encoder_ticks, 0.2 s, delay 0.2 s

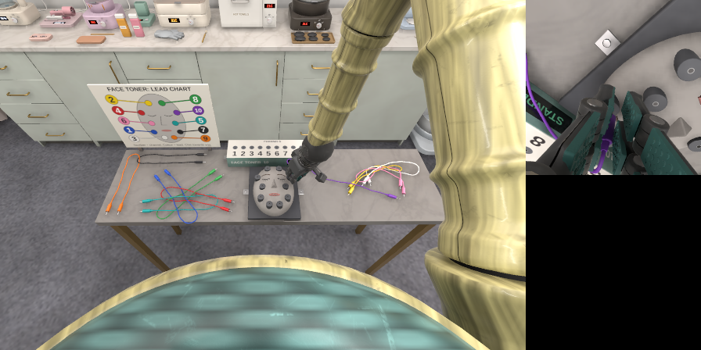R joints 125 -3 7 120 -19 13 -6, 658 -112 92, 29 17 -94, -50 86 0, 11. Torso joints 788. Base. Camera 123 0 808, 60 0 -80, 0 -100 0
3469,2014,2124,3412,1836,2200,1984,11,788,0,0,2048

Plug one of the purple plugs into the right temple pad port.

3477,2017,2127,3409,1835,2183,1985,6,788,0,0,2048
